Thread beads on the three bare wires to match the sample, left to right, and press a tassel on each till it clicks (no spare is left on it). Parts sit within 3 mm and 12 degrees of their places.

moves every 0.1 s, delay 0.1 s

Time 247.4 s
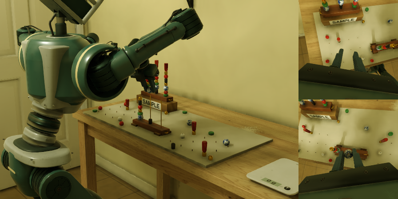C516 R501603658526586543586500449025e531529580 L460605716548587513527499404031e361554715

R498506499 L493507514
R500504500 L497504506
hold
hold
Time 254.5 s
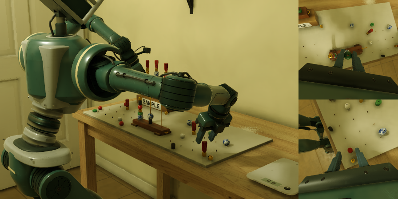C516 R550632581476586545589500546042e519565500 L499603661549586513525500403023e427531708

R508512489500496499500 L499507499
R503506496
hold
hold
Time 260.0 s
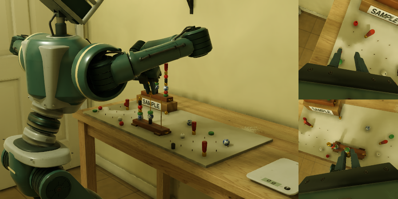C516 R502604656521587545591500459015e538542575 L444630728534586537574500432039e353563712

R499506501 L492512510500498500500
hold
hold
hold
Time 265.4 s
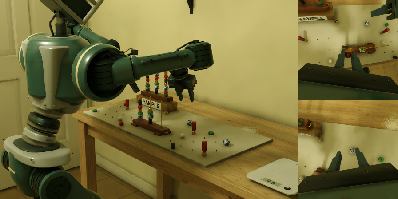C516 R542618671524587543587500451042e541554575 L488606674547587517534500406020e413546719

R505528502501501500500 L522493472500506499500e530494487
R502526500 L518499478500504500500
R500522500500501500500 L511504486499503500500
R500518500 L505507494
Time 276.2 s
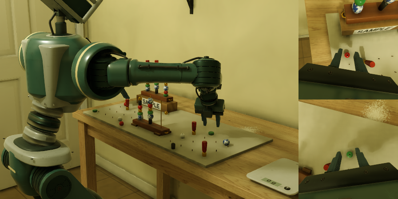C516 R564636642517587547594500465042e543563547 L472635750547587516533500406036e378561722

R500514500
R500517500
R500516500
R500512500
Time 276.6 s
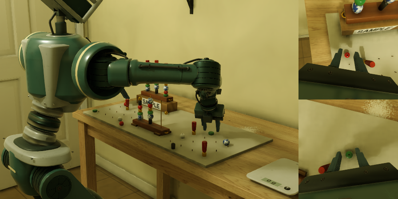C516 R564642642517587547594500465042e543564549 L472635750547587516533500406036e379561722

R500507500
hold
hold
hold
R500500499500500500476
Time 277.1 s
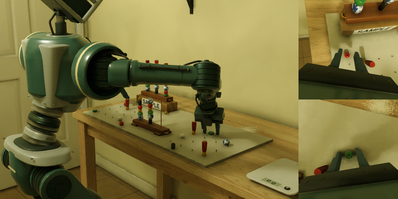C516 R564644642518587547594500465042e543566549 L472635750547587516533500406036e379561722

hold
R500500500
hold
hold
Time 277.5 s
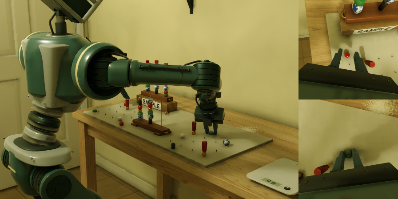C516 R564644642518587547594500465023e543566549 L472635750547587516533500406036e378561722

hold
R500496500
R500491500
R498481500
R494471500
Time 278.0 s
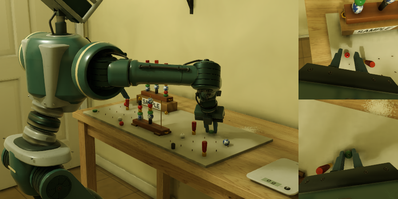C516 R564642642518587547594500465023e543565549 L472635750547587516533500406036e378561722

R486463501500501500500
R476460501500502500500e498479491
R465463501500502500500
R456467501500502500500 L500500500
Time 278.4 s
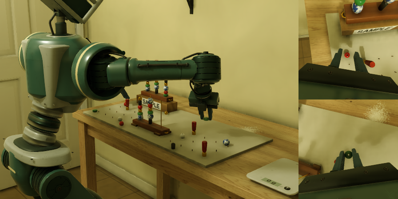C516 R557627643519586547593500463023e543559546 L472635750547587516533500406036e378562722

R451470502500502500500
R449473502500503500500
R450475502
R451476502499502501500
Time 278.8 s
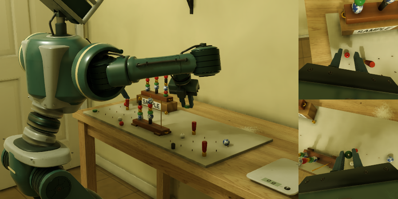C516 R537614643521586546591500460023e542553546 L472635750547587516533500406036e378562722

R454478502499502501500e500482518
R457481502e499482521
R463487501500501500500e498487521
R470496501500501500500e499493518
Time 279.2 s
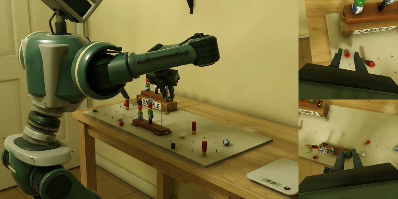C516 R518606644521587545591500458023e542546553 L472635750547587516533500406036e379561722

R480502501
R491506500
R498506500
R500504500
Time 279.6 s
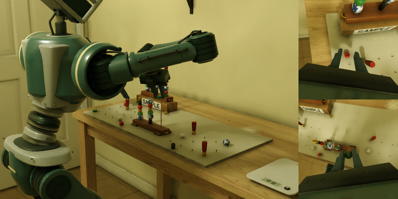C516 R511607644522587545590500457023e541545559 L472635750547587516533500406036e379561722

hold
hold
R503500506 L500501500
R506501511 L500502500
R505502511 L500504499
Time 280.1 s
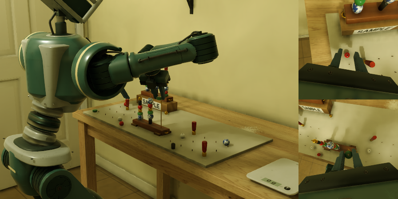C516 R512607645522587545590500457023e541545560 L472635750547587516533500406036e379561722

R503502506 L499504499
R502503502 L499504499
R501504501 L500505500
R500505500 L500506500
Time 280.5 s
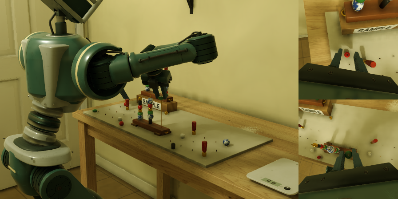C516 R513608648522587545590500457023e541546562 L472636749547587516533500406036e379562722

R500507500 L500506500
R500512500 L500506500
R500518500 L500506500
R500527500e502512505 L500506500
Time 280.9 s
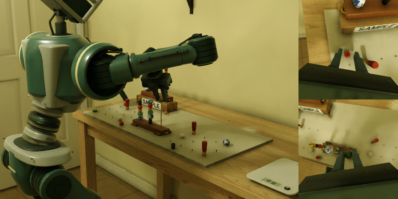C516 R513611648522587545590500457023e542548562 L472639749547587516533500406036e379563722

R499534500e502517507 L500506500
R499540500e503523506 L500506500
R500543500e502525507 L500506500
R500538499 L500505500
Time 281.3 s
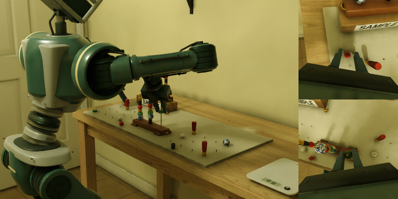C516 R513625648522587545590500457023e543555565 L472641749547587516533500406036e380563722

R500529499 L500505500
R500519500
R500511500 L500502500
R500504500
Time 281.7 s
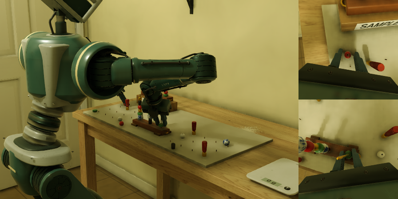C516 R513638648522587545590500457023e543563567 L472643749547587516533500406036e381564722

hold
L500500500
hold
R500500500500500500519 L500500500500500500480
hold
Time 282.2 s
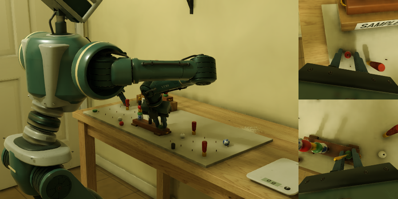C516 R513639648522587545590500457023e543564567 L472643749547587516533500406036e381564722

hold
hold
hold
hold
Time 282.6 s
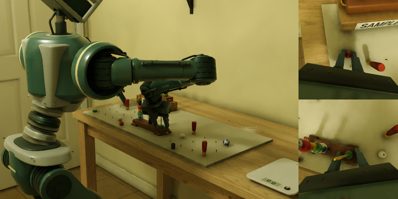C516 R513639648522587545590500457042e543564567 L472643749547587516533500406020e381564722

R500499500 L500499500500500500496
R499495498 L500494500
R499490496 L500487499
R498485493 L502477495500499500500
R499482491e501486490 L504470489500498500500
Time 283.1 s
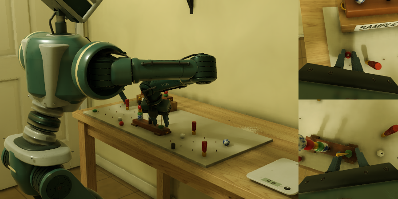C516 R513635646522587545590500457042e543562565 L472638748547587516533500406020e379563722

R501479489500501500500 L509467480500497500500
R504478487 L512469470500497500500
R509479484500501500500 L515473461500497500500
R515481482500501500500 L517476455500496500500
